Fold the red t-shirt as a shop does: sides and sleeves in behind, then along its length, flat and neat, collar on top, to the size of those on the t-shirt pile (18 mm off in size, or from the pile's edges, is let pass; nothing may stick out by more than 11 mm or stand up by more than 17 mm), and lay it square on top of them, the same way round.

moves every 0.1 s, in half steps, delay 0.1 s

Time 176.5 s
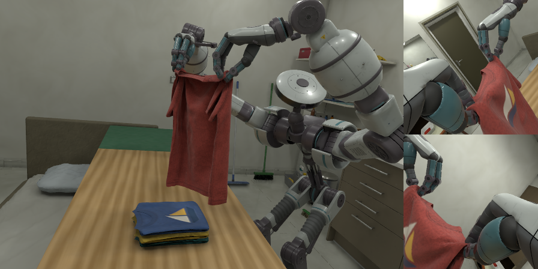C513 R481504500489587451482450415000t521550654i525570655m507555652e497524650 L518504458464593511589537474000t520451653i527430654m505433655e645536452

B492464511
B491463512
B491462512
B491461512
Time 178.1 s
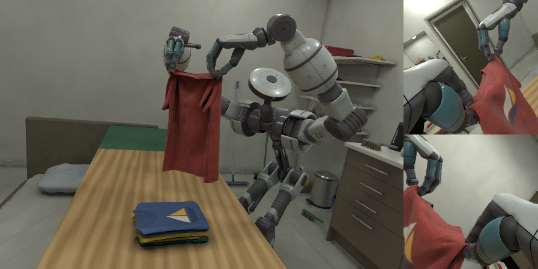C513 R471504537496587450494450414000t521550654i525570655m507555652e467524688 L514504501463593505592537487000t520451653i527430654m505433655e640536513

B491463511
B492465510
B492467510
B493469510
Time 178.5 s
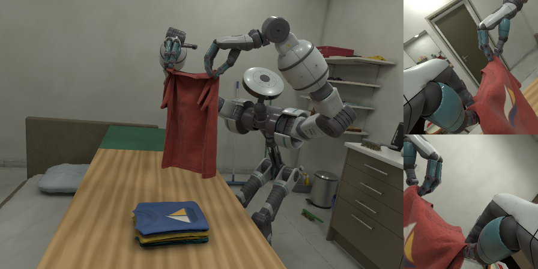C513 R468504546498587450496450414000t521550654i525570655m507555652e459524696 L512504511463593504592537490000t520451653i527430654m505433655e637536527

B493471509
B494473508
B494475508
B494478507
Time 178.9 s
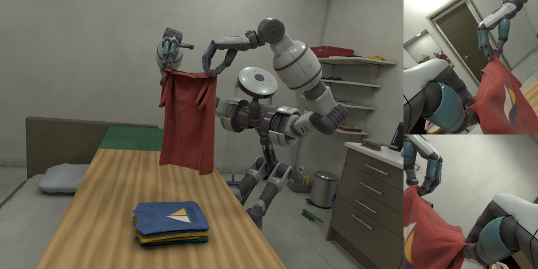C513 R465504552499586450499450414000t521550654i525570655m507555652e452524702 L510504519463593503592537492000t520451653i527430654m505433655e635536538

B495480506
B496483505
B497486505
B497489503
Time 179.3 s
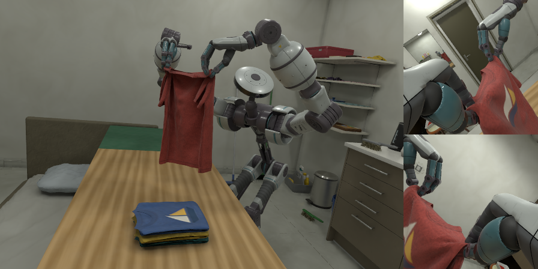C513 R463504557500586450500450414000t521550654i525570655m507555652e447524706 L509504524463593502593537494000t520451653i527430654m505433655e634536545

B498492502
B499495501
hold
hold
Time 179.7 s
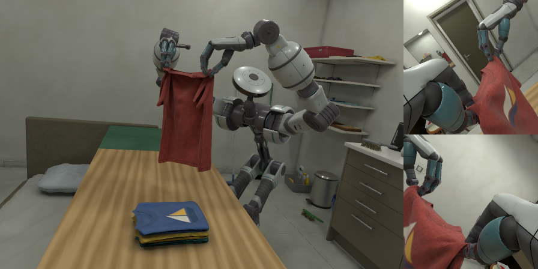C513 R462504559500586450501450414000t521550654i525570655m507555652e445524708 L508504526463593502593537495000t520451653i527430654m505433655e633536549

hold
hold
hold
hold
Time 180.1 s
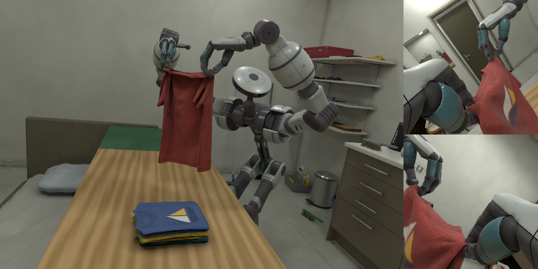C513 R462504558500587450501450413000t521550654i525570655m507555652e445524708 L508505526463593502593537495000t520451653i527430654m505433655e633536549

hold
hold
hold
hold
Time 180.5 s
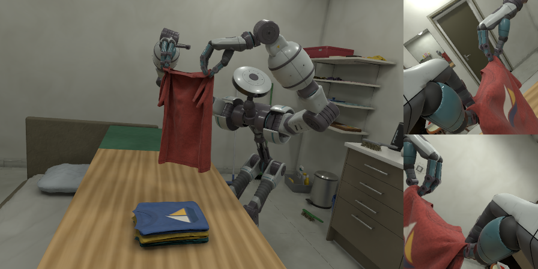C513 R462504559500586450501450414000t521550654i525570655m507555652e445524708 L508504526463593502593537495000t520451653i527430654m505433655e633536549

hold
hold
hold
hold
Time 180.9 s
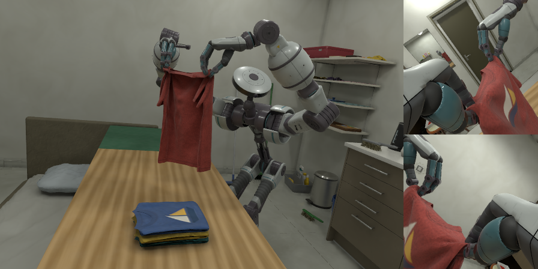C513 R462504559500587450501450414000t521550654i525570655m507555652e445524708 L508504526463593502593537495000t520451653i527430654m505433655e633536549

hold
hold
hold
hold
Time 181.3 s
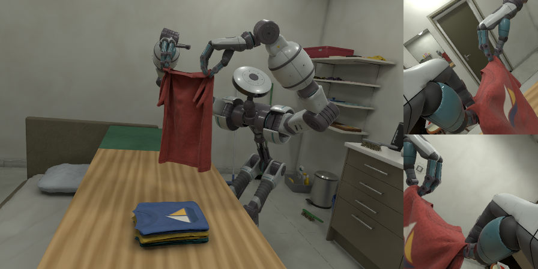C513 R462504559500587450501450413000t521550654i525570655m507555652e445524708 L508504526463593502593537495000t520451653i527430654m505433655e633536549

hold
hold
hold
hold
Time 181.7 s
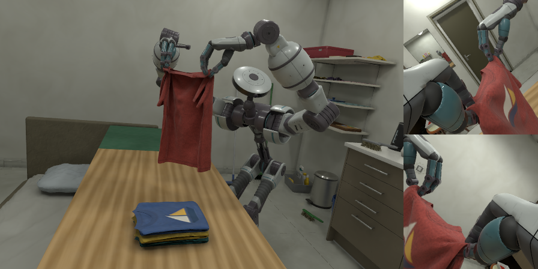C513 R462504559500587450501450413000t521550654i525570655m507555652e445524708 L508504526463593502593537495000t520451653i527430654m505433655e633536549

hold
R497500490500498500500 L503500498500496500500
R494502481500496500500 L504502495499490498500
R494506473500494500500 L507502492501488497500
R493504472497494499500 L507504492501488497500
R492504470 L508504493501488497500
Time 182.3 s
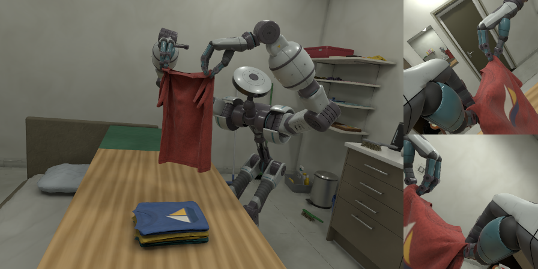C513 R461505556501587450503450413000t521550654i525570655m507555652e446526705 L509505525463593500593537499000t520451653i527430654m505433655e634536549

R491504468497496499500 L509504495499486498500
R494504465498496501500 L508504493499484498500
R493506463498496501500 L509506492500484496500
R493508460498496501500e511504466 L507508492500484496500
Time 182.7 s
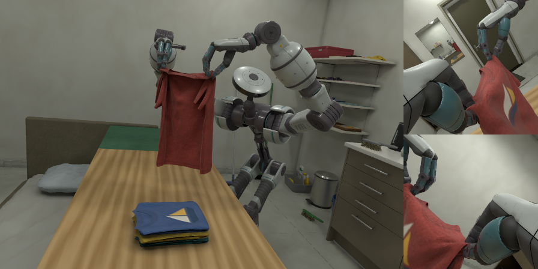C513 R460506549504586449506449414000t521550654i525570655m507555652e447528698 L510506524465594497593535508000t520451653i527430654m505434655e637536549

R491510459497496499500e511504466 L507508492500482496500
R491510457497496499500 L506508494500482496500
R491510457496496500500 L507508496502482495500
R494510453 L506512494502480495500
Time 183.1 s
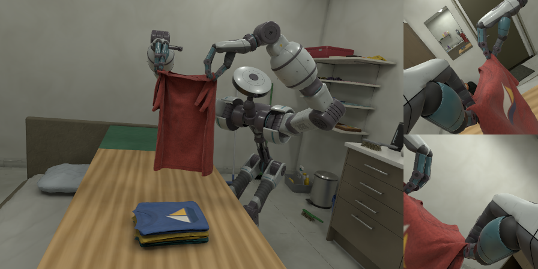C513 R458508540505585448508448415000t521550654i525570655m507555652e449529691 L512507522469595493593532520000t520451653i527430654m505434655e640534550

R493514451498496501500 L506512494502478495500e516484507
R495514450498496501500 L504512495500476496500e513484506
R495514450497496499500 L505512497502476496500e510486506
R496514445496496500500 L503514498502474495500e502490503
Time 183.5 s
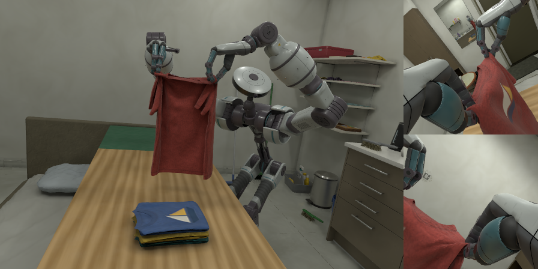C513 R457510530507584447511446416000t521550654i525570655m507555652e453532681 L513510521473596490590529534000t519451653i527430654m505433655e642532551

R495518438 L502514499503470494500e491496500
R499520434496498500500 L497518499503466494500e480502497
R502522430 L496522498505464493500
R503524432497498499500 L496524500504466491500
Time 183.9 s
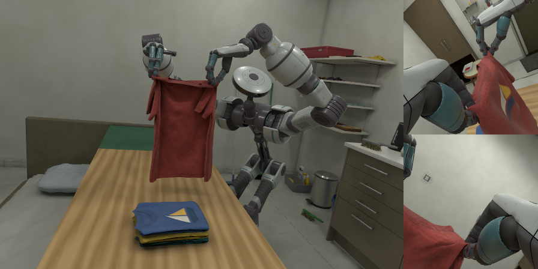C513 R457513518509583445513445418000t521550654i525570655m507555652e459534669 L514513520479597487581524553000t519451653i527430654m505433655e641531551

R505524440497498502500 L494524501505468493500
R504528454497500502500 L497526502503474494500
R501532469 L496530505502482496500
R496538500 L491540521501490497500
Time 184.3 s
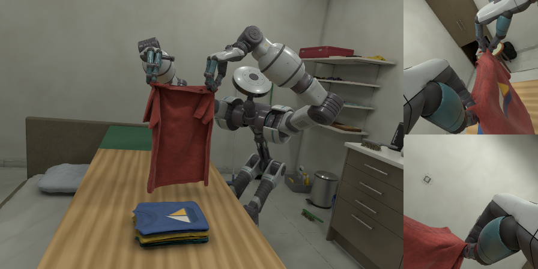C513 R458519506510582444515443419000t521550654i525570655m507555652e468537657 L513518520487598487569519570000t519451653i527430654m505433655e637529551

R488546532e446528551 L486548540
R475554565 L477554566e505510497
R470558584 L473558582
R470558586499498498500 L476558583
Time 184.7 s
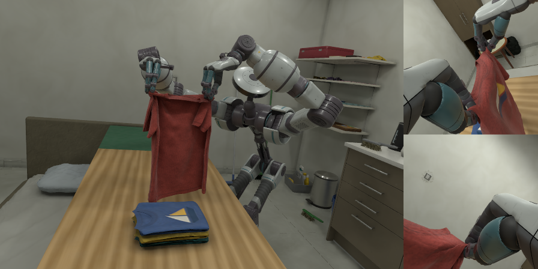C513 R457528510509582444514443419000t521550654i525570655m507555652e459542665 L510528527488598487565518573000t519451653i527430654m505433655e637532550

R475564578499494498500 L481562575
R477564568500490500500 L482562565
R477566564502486499500 L480562562e486510496
R477564566502486499500 L479564565e485508497
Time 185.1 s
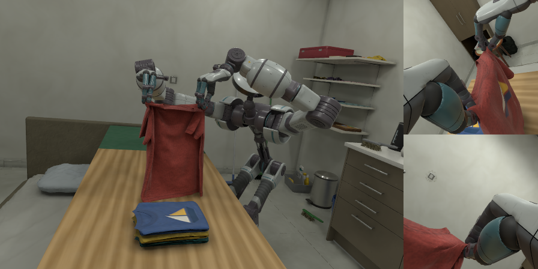C513 R451540526510581443517442420000t521550654i525570655m507555652e446553682 L505540543488598486565518573000t519451653i527430654m505433655e635534549

R477564568502486499500 L478562567e480508497
R477562568502486499500 L481562568e475512496
R476562567502486499500 L482560565e473510497
R477564566503486501500 L481562564e471508498
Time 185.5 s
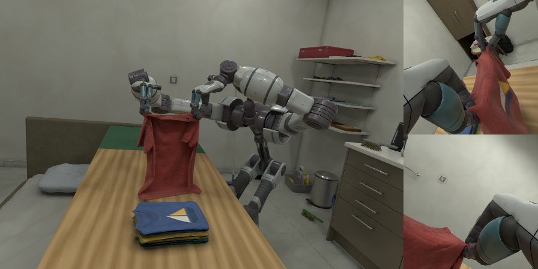C513 R447553539516582445524442422000t521550654i525570655m507555652e440565693 L501553556488598486566518573000t519451653i527430654m505433655e631536549

R477566566505486502500 L481564564
R477562566505486502500 L481562564
R477562566505486502500e489536545 L481562564
R478564563505486502500e491532544 L481562564
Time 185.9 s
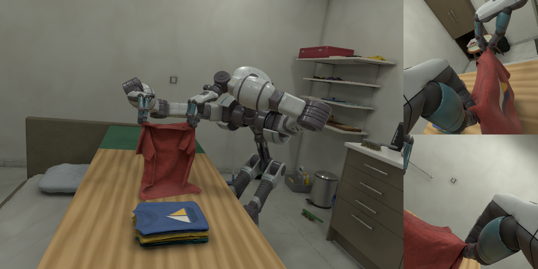C513 R442566552520583448532444423000t521550654i525570655m507555652e437575704 L496566569488598486565518573000t519451653i527430654m505433655e624539548

R480560562505486502500e492530539 L482560561
R480562562505486502500e494532538 L482562561
R480556557505488502500e495530532 L483556556
R487536537504492500500e497516520 L488536536
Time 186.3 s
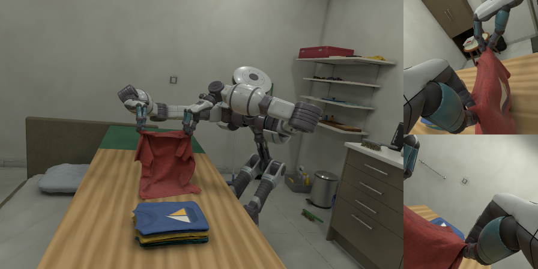C513 R438579565523585452540447425000t521550654i525570655m507555652e435582713 L492579582488598487566518573000t519451653i527430654m505433655e615542548

R495514516e498500508
Re499496498
hold
L502498499
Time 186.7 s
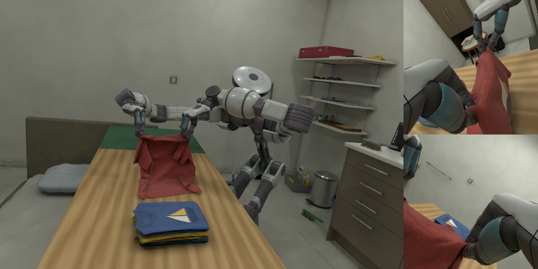C513 R437584570525585455542448426000t521550654i525570655m507555652e435584716 L491583587488598487566518573000t519451653i527430654m505433655e611543549

hold
hold
hold
hold
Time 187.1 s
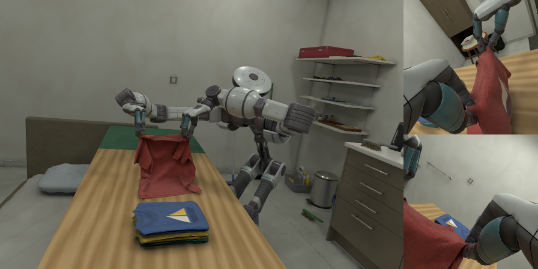C513 R437583570525586455542448426000t521550654i525570655m507555652e435584716 L491583587488598487566518573000t519451653i527430654m505433655e611543549

hold
hold
hold
hold
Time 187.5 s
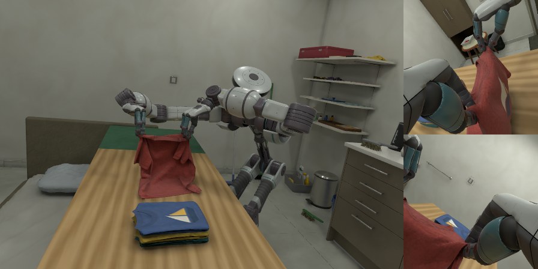C513 R437583570525586455542448426000t521550654i525570655m507555652e435584716 L491583587488598487566518573000t519451653i527430654m505433655e611543549

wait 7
R497506506501496502500 L499506507
R495514515504490502500 L495514516
R491520521504486502500 L492522523
R489524525504486502500 L491524526500498500500
R488528528506484503500 L492526530
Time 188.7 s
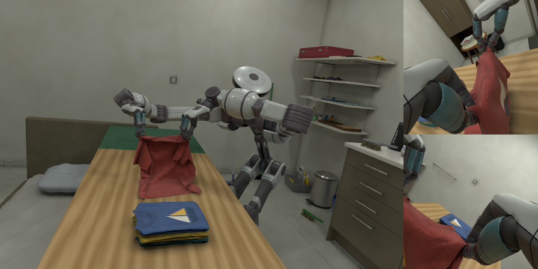C513 R436585572527587457547450427000t521550654i525570655m507555652e435585715 L490586589488598487566518573000t519451653i527430654m505433655e609544549

R488530532507482505500 L492528534500498500500e467504507
R488532535507480505500 L489532538502498499500e464500509
R485536538507480505500 L489536541
R483538542507480505500 L486538545500498500500
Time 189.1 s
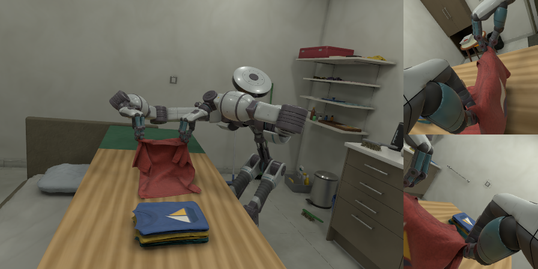C513 R434592579529589464557454432000t521550654i525570655m507555652e435586715 L488592596488598487565518574000t519451653i527430654m505433655e602545550

R483540547507480505500e498500505 L485542547
R482542549506482506500 L483542551500498500500
R481544552506484506500 L484544553
R482546554505486504500 L483544556e441512522
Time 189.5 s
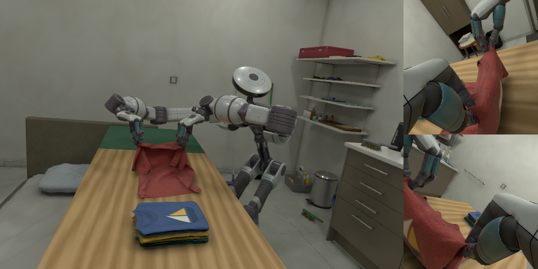C513 R431600588529591471567459438000t521550654i525570655m507555651e435587716 L485600605488598487564518575000t519451653i527430654m505433655e592548553

R481548557504488502500 L481544557
R480548557504490502500 L481546557
R478546558e498512538 L481546557
R480548557e498510545 L482546558
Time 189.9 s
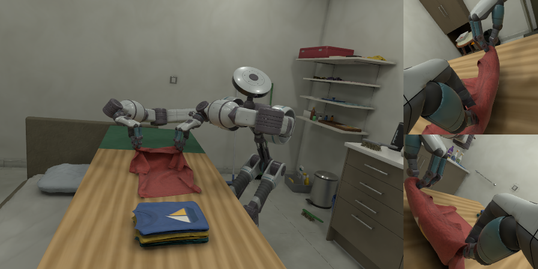C513 R427609599529592476573462444000t521550654i525570655m507555651e435591722 L481609617488598487563518575000t519451653i527430654m505433655e580551557

R481546559 L481544557
R481548559 L481546557
R479544556 L482542554e448522530
R480544553 L484540553500502500500e450516533
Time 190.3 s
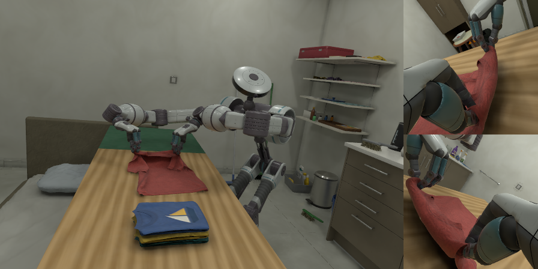C513 R423618611529593476574462444000t521550654i525570655m507555651e435594732 L477618628488598487563518575000t519451653i527430654m505433655e567557563

R483540551 L485538550
R484536548 L485536547500502500500
R484534544 L486534545
R483532539 L488530539502502499500
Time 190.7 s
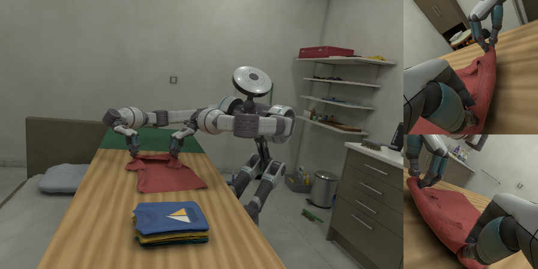C513 R419626621529593476574462444000t521550654i525570655m507555651e436596741 L473626639488598487564518575000t519451653i527430654m505433655e557561569

R486528536 L488528536
R488524532 L491522528500502500500e475510521
R490520527e499496514 L493518525e478506517
R494512517 L496510514500502500500
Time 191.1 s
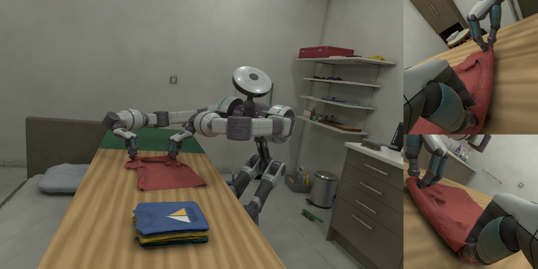C513 R416632628530593476574462444000t521550654i525570655m507555651e436598746 L471632646488598487565517574000t519451653i527430654m505433655e551565575

L499504507
hold
hold
hold
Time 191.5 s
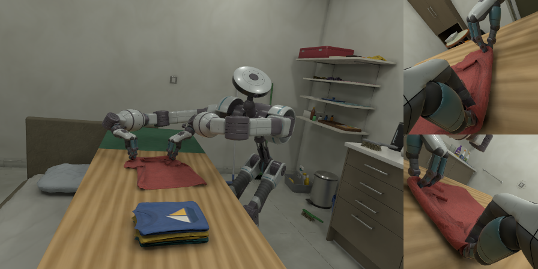C513 R416634630530593476574462444000t521550654i525570655m507555651e436597748 L470633648488598487566518573000t519451653i527430654m505433655e549566576

R498500501502498499500t505537483 Li502521491
Rt503525489i503482492m499501499 Lt505476490i502514494m501506496
R499500498t501503497i504497497m499515503 Lt503497497i502500498m500495498
Rt500488499i504511500m499520503 Lt502511500i502491501m500488500
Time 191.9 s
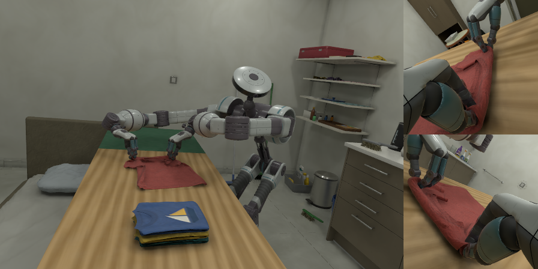C513 R416634631530593477574462444000t521550654i526570655m507555651e436597747 L470633648488598487566518573000t520451653i528430654m506433655e549566576

Rt499483501i502510500m499516503 Lt501514501i501490501m500488500
Rt500485501i501509500m499514501 Lt501515501i501491501m500490501
Rt500494500i500502500m500508500 L499500498t500506500i500496500m500497500
Rm500504500 Lt500501500i500499500
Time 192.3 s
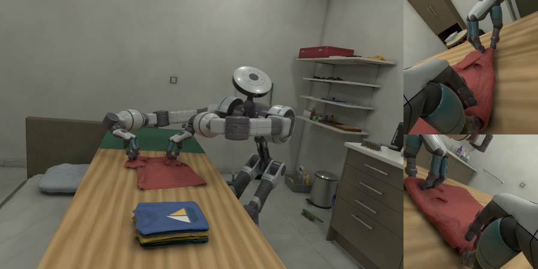C513 R415634631530593477574462444022t521536654i530581655m506576654e436597747 L470634648488598487566517573024t521464653i530420655m506419654e550566576

Rt500501500 Li500501500
Lt500495500i500502500
Lt501490498i500505499m500502499
Lt501486497i500508498m500504499
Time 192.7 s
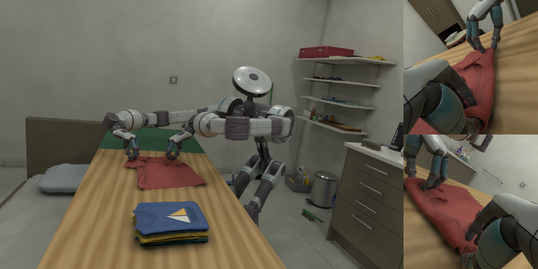C513 R415634631530593477574462444025t521535653i530581655m506580654e436597747 L470634648488598487566517573023t522463653i530420654m506419654e550566576

R500498500 L500498500t501492498i500505498
R500482500501502502500 L500488500t500499500i500501500
R498464501502506503500 L499474498t499503501i500499501
R497448502502508503500 L498462497t499504501i500498501m500499501
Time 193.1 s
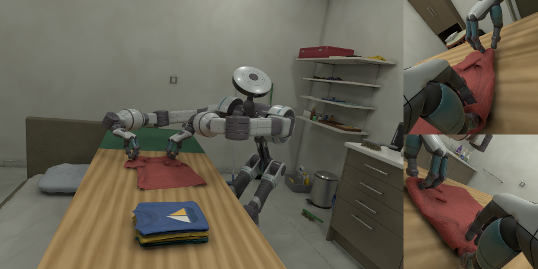C513 R415632630529593478574463443024t521535653i530581655m506580654e436597747 L470632648488598487566517573010t522454651i530425653m506423653e550566576

R498444504505510504500 L500456496e507472496
R499442503506520506500 L498454492t500503501m500500501e509468495
R499442503507530505500 L499454489502500499500e512470493
R498442505507536505500 L500454484504500495500t500502501
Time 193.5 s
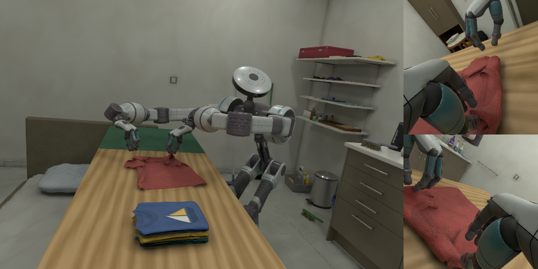C513 R415620631523595478568468434024t521535653i530581655m506580654e436592751 L470623647488599487566517573015t522458652i530423654m506422654e551560575

R498442505508538507500 L502454478504500495500t500506501i500496501m500497500
R498448505508538507500 L500456472504500495500m500497500
R500454504508538507500e506466543 L501462469504500495500
R500462504507534505500e507468540 L502466467504500495500
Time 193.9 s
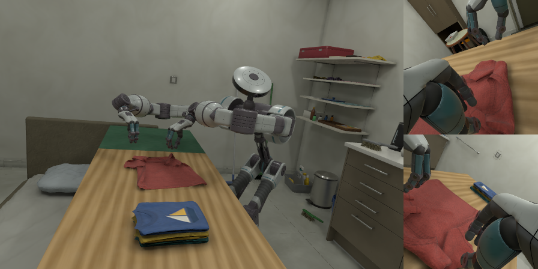C513 R414609632514597480550476417024t521535653i530581655m506580654e437586761 L470614642491599490566513574023t521464653i530420655m506420654e555556572

R500470504506530506500 L503472469505500497500
R498480505505526504500 L502478471503500498500e525486483
R500486504504520502500 L502484476502500499500
R499492503503512501500 L501492486
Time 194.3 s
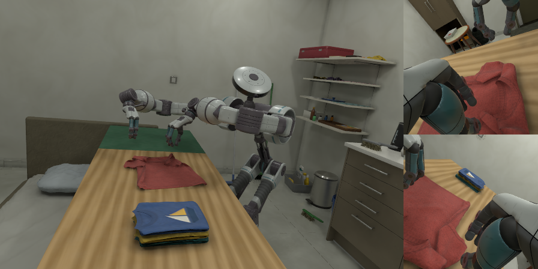C513 R414604633506598483532482407024t521535653i530581655m506580654e438580767 L471609636494600493567509574024t521464653i530420655m506419655e561554568

hold
hold
hold
hold
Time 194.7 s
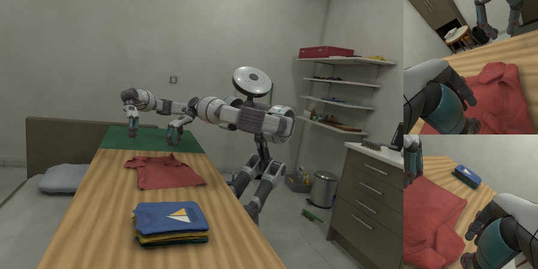C513 R413603633505598483529483406024t521535653i530581655m506580654e438579768 L471608635494600493567509574024t521464653i530420655m506419655e563553567

hold
R506500503500506500500t500497500i500503500m500504500 L501500490t500503500i500498500m500498500
R512502505503512501500t500493500i500507500m500507500 L502502478502502499500t500506500i500494500m500494500
R517504506503518501500t500490500i500509500m500510500 L504504470t500509500i500491500m500491500
R519504505503522501500t500489500i500510500m500510500 L505506468502504499500t500510500i500490500m500490500
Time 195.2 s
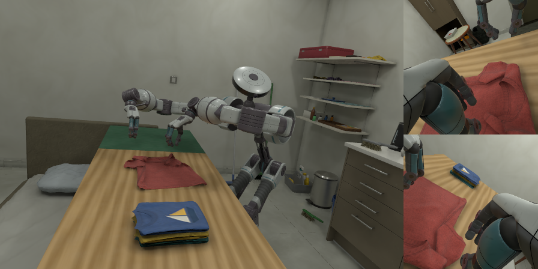C513 R414603634504599484525483405031t521532653i530584655m506584654e438579770 L471608633494600494567509574030t521467653i530417655m506417655e564554566

R520506507502524499500t500489500i500511500m500510500 L505506465t500511500i500489500m500490500
R522506506503526498500t500489500i500511500m500511500 L503508461499504498500t500511500i500489500m500489500
R525508507503528498500t500489500i500511500m500511500 L503508457501504497500t500511500i500490500m500490500
R525508504504530500500t500489500i500511500m500511500 L502510455502504499500e539504476
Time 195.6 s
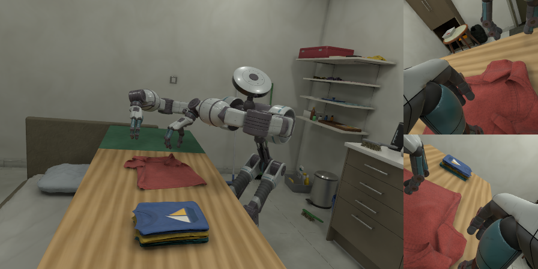C513 R418604635502599486508485401058t521519653i530598655m506598654e440578775 L472610626495600494569508572056t521480653i530403655m505403655e570555561

R528510505504532500500t500489500i500510500m500510500e508488523 L503512452502504499500
R528510505504534500500t500489500i500510500m500510500 L503514452502506499500
R531512506504536500500t500489500i500510500m500511500 L502514451502506499500
R532518505506536499500t500489500i500511500m500511500 L504518450502506499500
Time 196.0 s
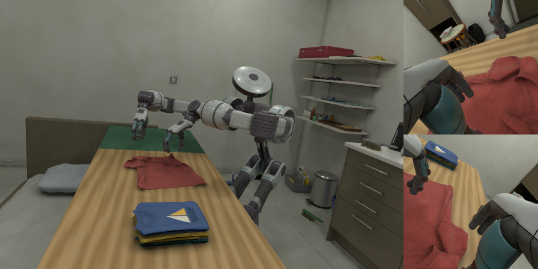C513 R424606636499599488486489402086t521505654i530611655m506611654e442576779 L473612616496600496571506570070t521487653i530397655m505397655e578556557

R531516501504538500500m500508500 L500518447
R530516499504538500500 L500518447502504499500
R531518501506538499500 L499518450502506499500
R532518500506538499500 L499520450502506499500e537512484
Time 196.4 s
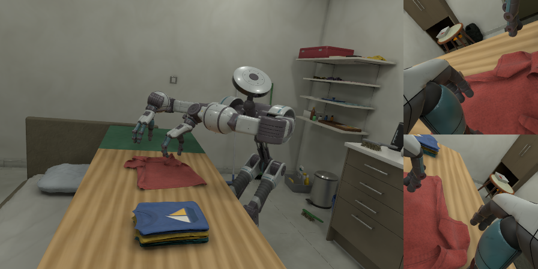C513 R430610637497600492460492409108t521494653i530623655m506623655e442576779 L473616606497600497574505567070t521487653i530397655m505397655e585560553

R533520497505538497500 L499522450502506499500e535512485
R534520495503536498500e488502467 L498520448502506499500e533512486
R534520495503536498500 L497522446502508499500e533512488
R535518494502534499500 L494520446502508499500
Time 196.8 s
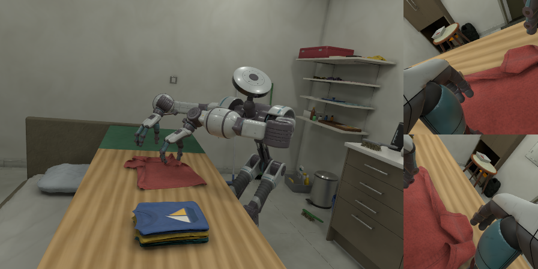C513 R436614637498600496437496423108t521494653i530623655m506623655e440577774 L473620595498600498577503564070t521487653i530397655m505397655e592563550

R534522495501532497500 L494524448502508499500
R531524494502530496500 L492526454502508499500
R527524494503530498500 L493526463502506499500
R524526493503528498500 L495526471500506500500
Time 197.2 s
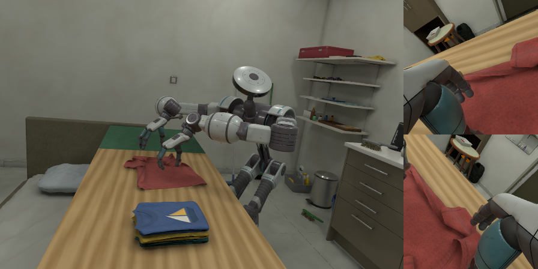C513 R443618636499600497420497440108t521494653i530623655m506623655e437579766 L472625585499600500581501559070t521487653i530397655m505397655e598566548

R519526494503526498500 L497526483500506500500
R513526495503524498500 L499530494
R509528495502520499500 L500532500e502512499
R505528497500514500500 L500532500
